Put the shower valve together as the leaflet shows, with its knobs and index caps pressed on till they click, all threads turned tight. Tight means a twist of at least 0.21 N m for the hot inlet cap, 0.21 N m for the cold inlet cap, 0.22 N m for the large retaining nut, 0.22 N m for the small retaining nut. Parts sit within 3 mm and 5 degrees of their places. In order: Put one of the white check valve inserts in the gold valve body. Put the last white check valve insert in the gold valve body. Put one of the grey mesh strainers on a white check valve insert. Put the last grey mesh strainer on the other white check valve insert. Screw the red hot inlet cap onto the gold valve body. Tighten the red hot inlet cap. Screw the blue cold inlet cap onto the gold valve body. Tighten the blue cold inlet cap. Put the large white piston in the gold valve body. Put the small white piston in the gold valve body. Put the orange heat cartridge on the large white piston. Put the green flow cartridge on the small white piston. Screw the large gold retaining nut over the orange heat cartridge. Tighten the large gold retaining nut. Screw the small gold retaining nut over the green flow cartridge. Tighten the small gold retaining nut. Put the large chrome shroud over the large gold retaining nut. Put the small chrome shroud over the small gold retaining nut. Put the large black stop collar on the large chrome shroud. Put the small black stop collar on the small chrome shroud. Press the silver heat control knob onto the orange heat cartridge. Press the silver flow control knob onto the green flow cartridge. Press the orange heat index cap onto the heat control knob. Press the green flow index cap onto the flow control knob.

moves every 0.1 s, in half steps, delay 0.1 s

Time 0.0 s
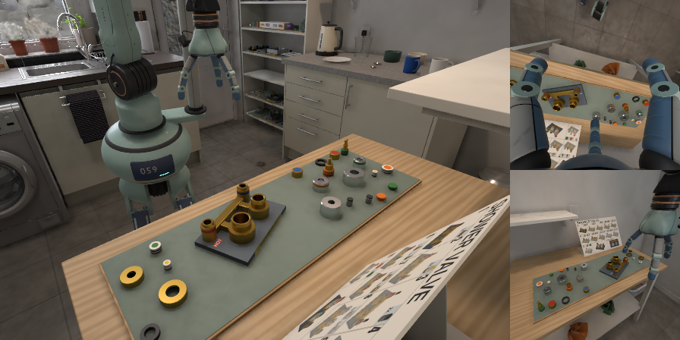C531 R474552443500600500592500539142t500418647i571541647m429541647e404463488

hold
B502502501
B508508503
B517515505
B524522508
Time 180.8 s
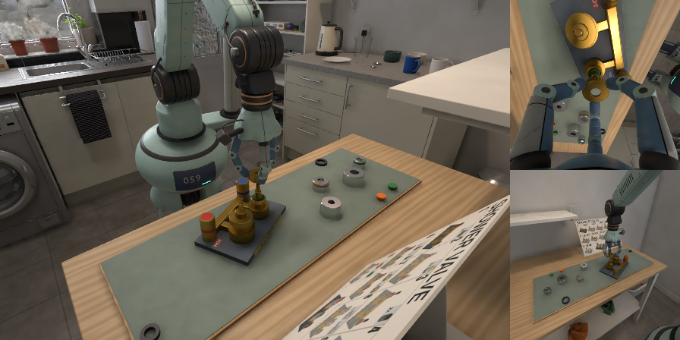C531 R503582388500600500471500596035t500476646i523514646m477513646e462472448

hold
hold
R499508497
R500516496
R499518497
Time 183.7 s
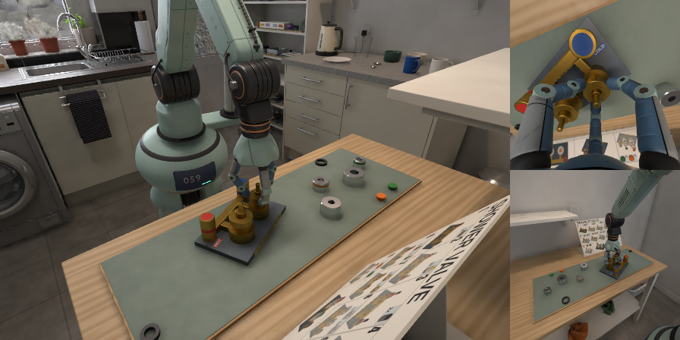C531 R502596388500600500596500472035t500477645i523514646m478514646e466475442

R499502502500618500500
R500502500500620500500
R500502500502616501500
R500502500502618501500
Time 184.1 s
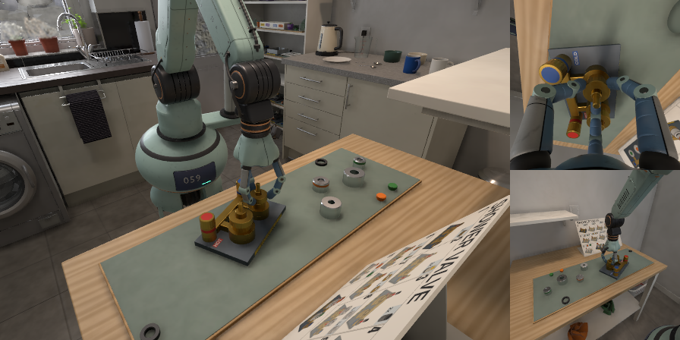C531 R502596388500600499539499408035t500476645i523514646m478514646e466475442

R500502500500620500500
R500502500500618500500
R500502500500616500500
R501502498500618500500
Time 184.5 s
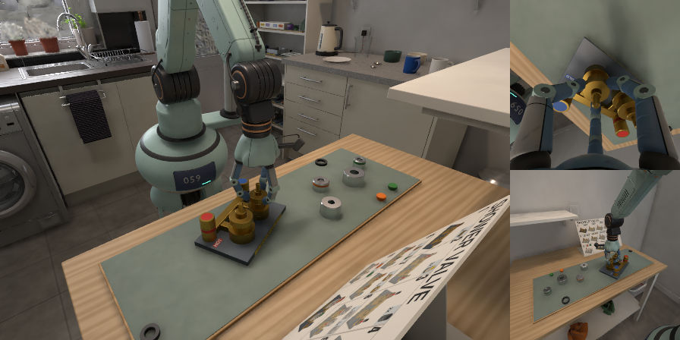C531 R503596389500600499453500412035t500476645i523514646m479514646e466475442

R501502498500618500500
R501502498502618501500
R499502497502618501500t500515494i476489488m521487489
R499502497500616500500
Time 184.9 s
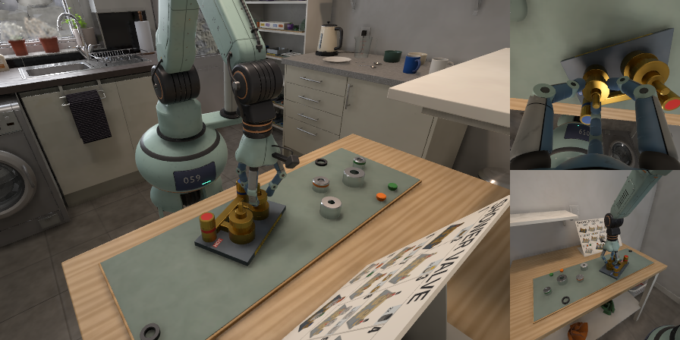C531 R503596388500600500402500482035t500476646i523515646m479514646e466476442

R499502497499616502500
R499502497499608502500
R499502497500570500500i479487489m522489489
R498502499500524500500
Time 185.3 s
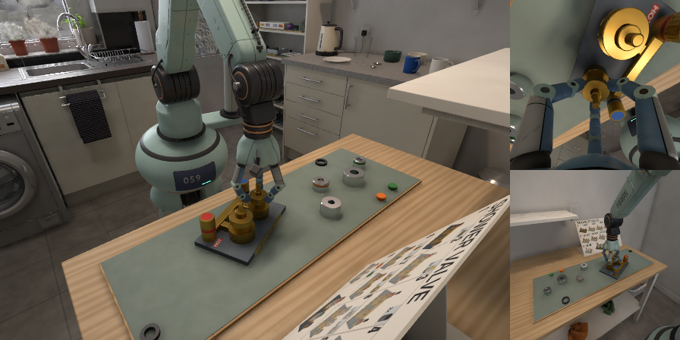C531 R503596388500600500422499563035t500475646i521516646m478513646e466476441

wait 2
Rt500512495i484489492m517492492
Rt500504499i494496498m506497498
Rt500499500i501501500m499500500
Rt500497500i503502500m498501500
Rt500495500i504503500m496502500
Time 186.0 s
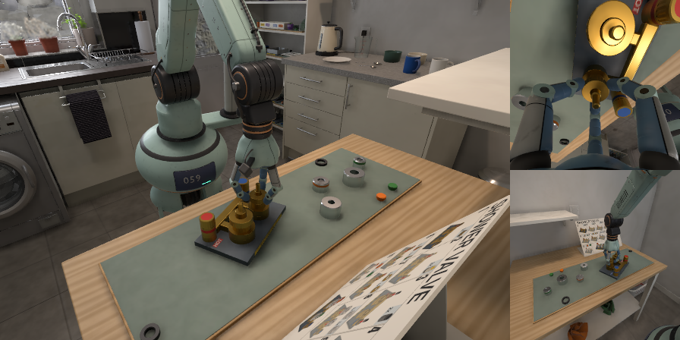C531 R503596388500600500429500571038t500474646i523516646m476514646e466476441

Rt500494500i506502500m495503500
Ri504500500m495503500
Rm497502500
R500500500500492500500
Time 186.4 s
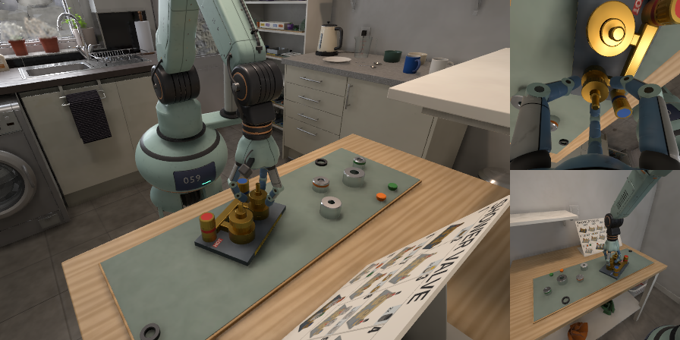C531 R503596388500600500429499571050t500467646i528518646m471516646e466476441

R500500500500450500500i501499500
R497500501499406497500m501500500
R497500501499386497500
R499500502500384500500
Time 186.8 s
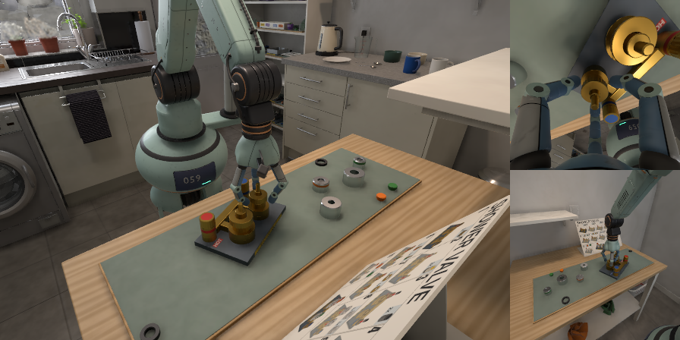C531 R503596388500600500405500530050t500467646i529517646m471517646e466476442

R500500500500382500500
R500500500500380500500
R500500500500382500500
R500500500500382500500
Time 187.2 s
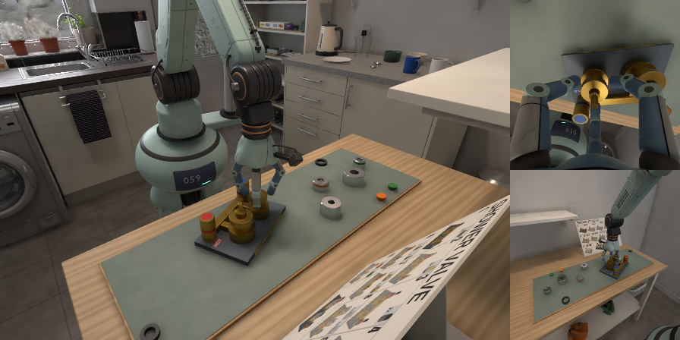C531 R503596388500600500417500444050t500467646i529517646m472517646e466476442

R500500500500384500500
R500500500500382500500
R500500500501382498500
R500500500501380498500
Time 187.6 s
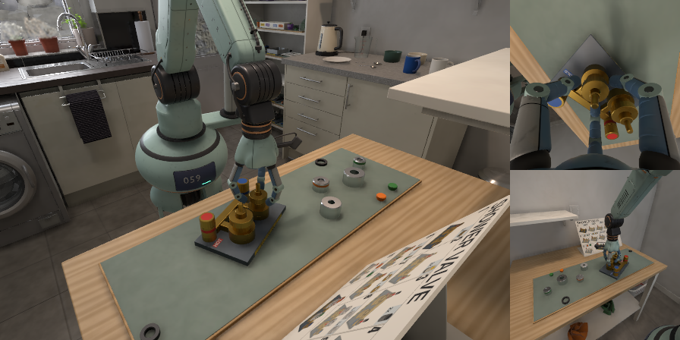C531 R503596388500600500491499400050t500467646i529517646m472517646e466476442

R500500500500382500500
R500500500500384500500
R500500500500384500500
R500500500500382500500
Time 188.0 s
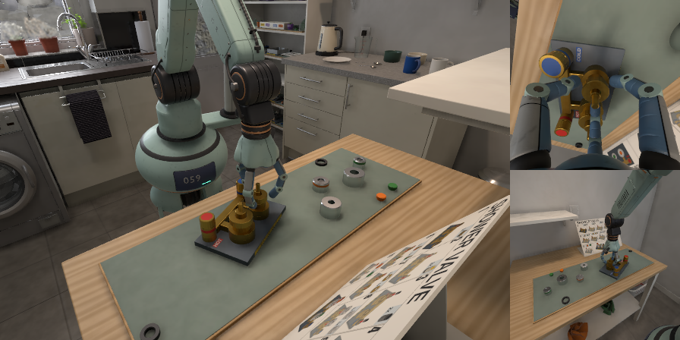C531 R503596388500600500572500431050t500467646i529517646m472517646e466476442

R500500500500380500500
R500500500500382500500
R500500500500384500500
R500500500500384500500
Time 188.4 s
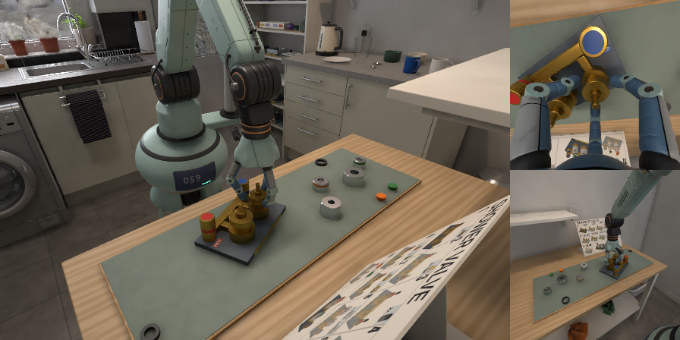C531 R503596388500600500599500514050t500467646i529517646m472517646e466476442

R500500500500382500500
R500500500500382500500
R500500500498382499500
R500500500498384499500
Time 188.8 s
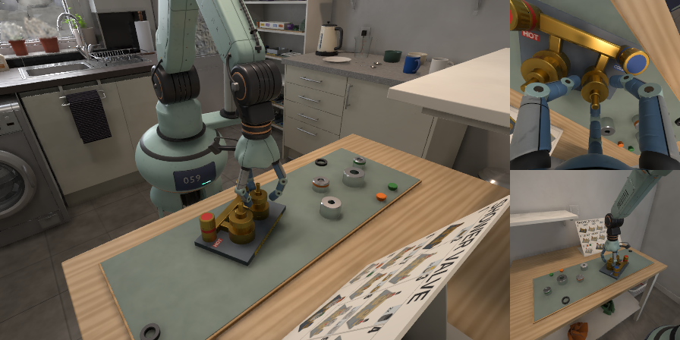C531 R503596388500600500551500586050t500467646i529517646m472517646e466476442

R500500500500384500500
R500500500500392500500t500504500i496498500m504497500
R500500500500432500500
Rt500504500
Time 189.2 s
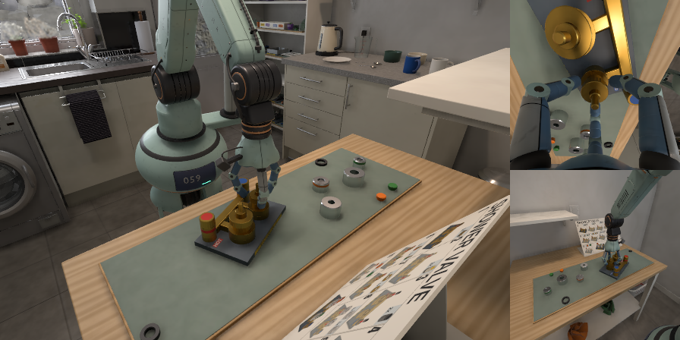C531 R503596388500600500472500596047t500469646i527516646m473516646e466476442

Rt500504500i496498500m504498500
Rt500504500i497498500m504498500
Rt500499500i497498500m499500500
Rt500499500i496498500m499500500
Rt500503499i497498499m504497498
Rt500509498i492495497m510494497
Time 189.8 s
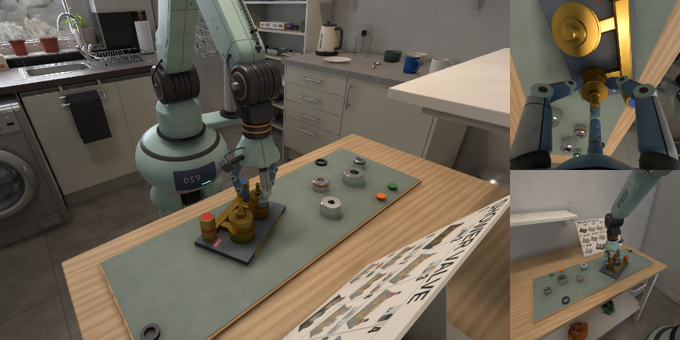C531 R502596388500600500469500595040t500471647i523513647m475514647e466476442

Rt500513496i487493494m515491494
R500500500500508500500t500510497i489494495m513493495
R500500500500548500500t500507497i491495496m510494496
R500500500500594500500
R500500500500614500500t500508497m510493496
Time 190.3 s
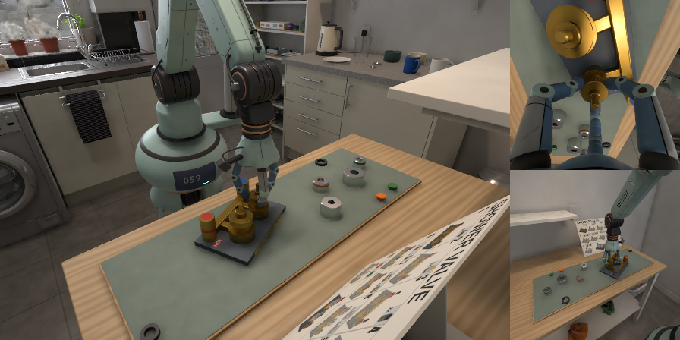C531 R503596388500600500484500599037t500473646i522512646m477514646e466476442

R500500500500618500500t500509497i489494495m511492495
R498500499500618500500t500510497i487494495m512491495
R498500499500618500500t500510496i486493494m513490494
R500500500502618501500
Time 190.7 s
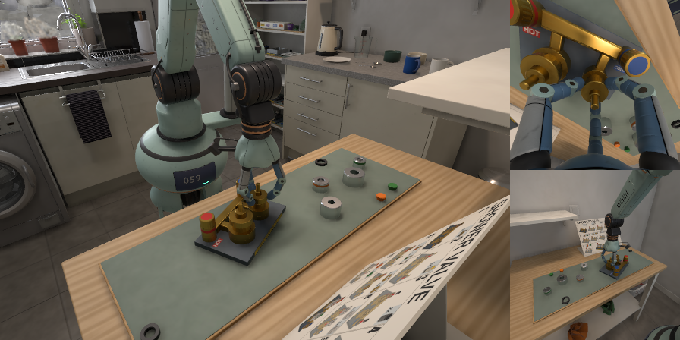C531 R503596388500600500566500576036t500474646i522513646m477515646e466476442

R500500500502620501500
R498500499500620500500i487493494
R498500499500616500500
R498500499500618500500
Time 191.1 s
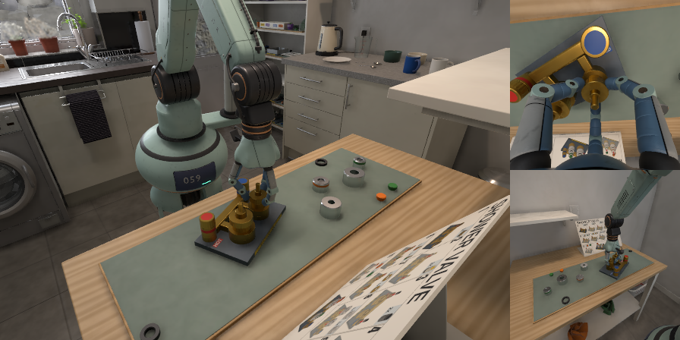C531 R503597388500600500600500496036t500474646i522513646m477514646e466476442

R498500499499618502500
R498500499500616500500
R498500499500618500500
R498500499502618501500i485494494
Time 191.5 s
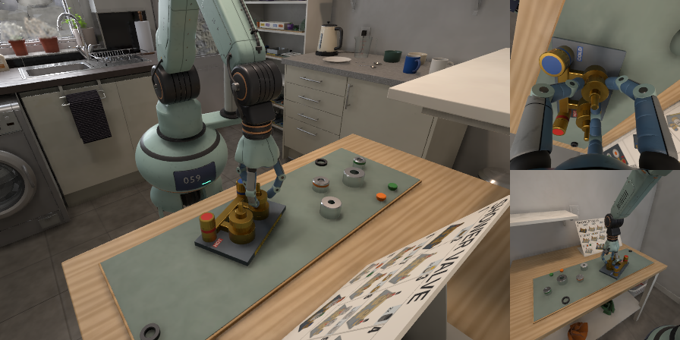C531 R503597388500600500560499420036t500474646i523513646m478514646e466476442

R497500501502618501500
R497500501500618500500
R497500501500620500500
R497500501500620500500
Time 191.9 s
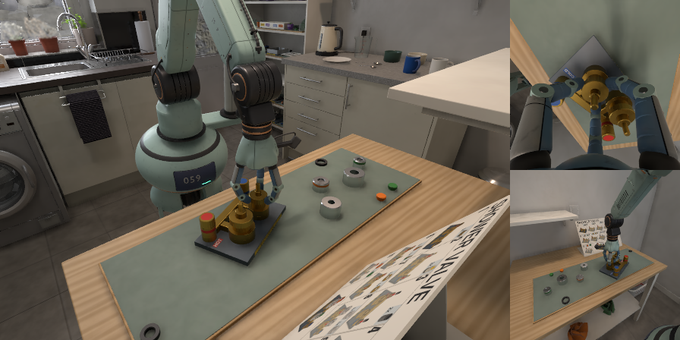C531 R503597388500600500475500403036t500473646i523513646m478514646e466476442

R497500501499616502500
R497500501499618502500
R499500502500618500500
R499500502500616500500
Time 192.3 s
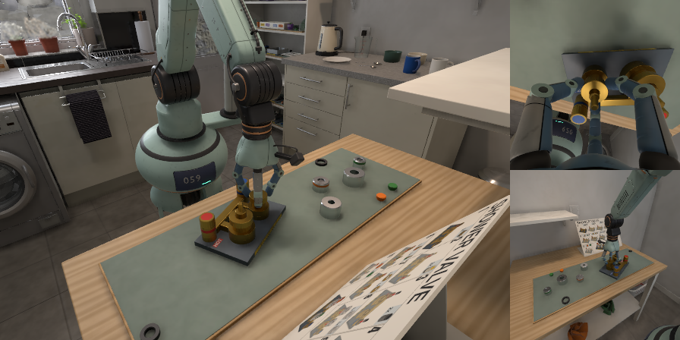C531 R503597388500600500408500460036t500473646i522512646m478513646e466476442

R499500502502618501500
R500500500500618500500
R500500500500610500500
R500500500500568500500
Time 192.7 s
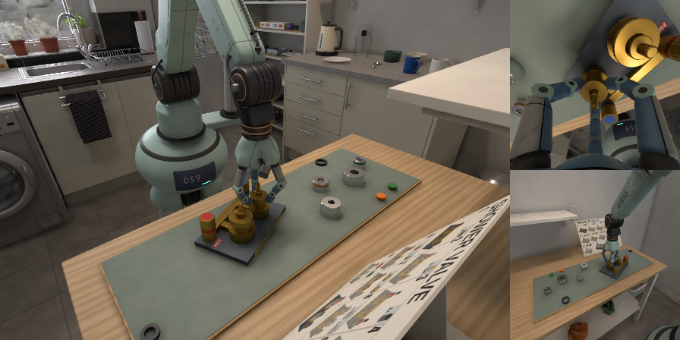C531 R503597388500600500411500546036t500473646i522512646m478513646e466476441

hold
Rt501509497i489496496m510492496
Rt501507498i491497497m508493497
R500500500500500500500t500506499i493498498m506495498
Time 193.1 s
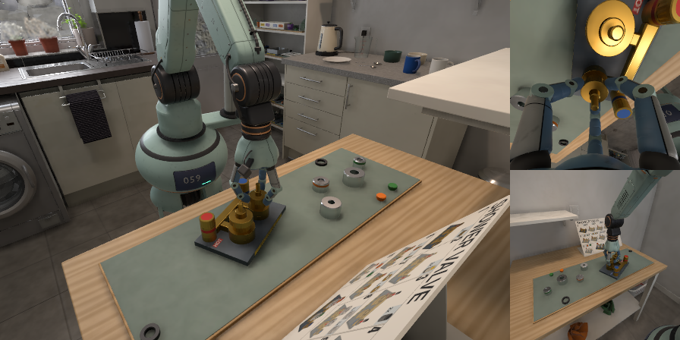C531 R503597388500600500429500571036t500473646i522513646m477513646e466476441

Rt500502499i498499499m503498499
Rt500499500i501500500m500501500
Rt500497500i503501500m498502500
Rt500496500i504502500m496502500
hold
